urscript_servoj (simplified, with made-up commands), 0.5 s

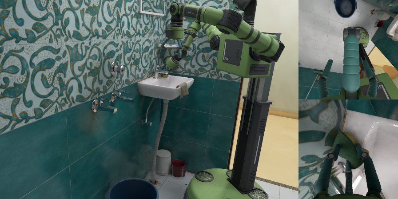R joints 9 125 -68 125 12 -34 -11, 279 -615 928, 39 -53 -75, -92 -16 -36, 45. L joints 114 9 -91 75 112 -98 67, 477 -8 1140, 0 0 -100, 0 -100 0, 102. Torso joints 738. Camera 1016 1140 1290, -32 -90 -30, -94 33 4
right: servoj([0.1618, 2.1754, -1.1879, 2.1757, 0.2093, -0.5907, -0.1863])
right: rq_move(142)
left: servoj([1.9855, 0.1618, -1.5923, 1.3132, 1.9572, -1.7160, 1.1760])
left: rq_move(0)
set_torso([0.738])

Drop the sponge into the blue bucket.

right: servoj([0.1564, 2.1762, -1.1909, 2.1900, 0.2170, -0.6178, -0.1792])
right: rq_move(145)
left: servoj([1.9854, 0.1601, -1.5924, 1.3103, 1.9572, -1.7166, 1.1747])
